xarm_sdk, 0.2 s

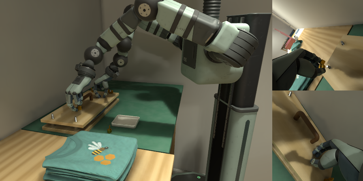R 504 -131 59, 0 0 -100, 96 -27 0, 12, tips 11 27 104, 20 52 105, 5 52 105, -8 34 56. L 583 105 101, 0 -1 -100, -60 -80 0, 8, tips 13 -28 105, 20 -49 106, 5 -48 105, -9 -37 47. Base. Camera 450 785 378, -12 -94 -31, -99 13 -1
right.set_servo_cartesian([503.7, -130.9, 58.7, -180.0, 0.3, 74.5])
right.set_gripper_position(125)
right.move_thumb(11.5, 27.3, 104.1)
right.move_index(20.0, 51.6, 105.1)
right.move_middle(5.2, 51.9, 105.1)
right.move_ring(-8.2, 33.6, 55.6)
left.set_servo_cartesian([583.2, 105.0, 101.0, 179.8, -0.5, -37.0])
left.set_gripper_position(83)
left.move_thumb(12.6, -27.6, 104.8)
left.move_index(20.2, -48.6, 106.1)
left.move_middle(4.5, -47.6, 104.9)
left.move_ring(-8.5, -36.6, 46.9)
base.move(0.0, 0.0, 0.0)

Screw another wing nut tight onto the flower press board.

right.set_servo_cartesian([502.5, -131.9, 49.2, -179.8, 0.6, 74.6])
right.set_gripper_position(154)
right.move_thumb(12.6, 25.8, 105.0)
right.move_index(20.1, 53.6, 105.9)
right.move_middle(5.2, 52.9, 105.1)
right.move_ring(-8.1, 33.6, 56.1)
left.set_servo_cartesian([584.5, 105.2, 100.4, 179.7, -0.4, -37.0])
left.set_gripper_position(0)
left.move_thumb(14.3, -43.6, 99.4)
left.move_index(17.9, -38.4, 102.8)
left.move_middle(4.5, -41.5, 101.9)
left.move_ring(-8.5, -36.7, 46.9)
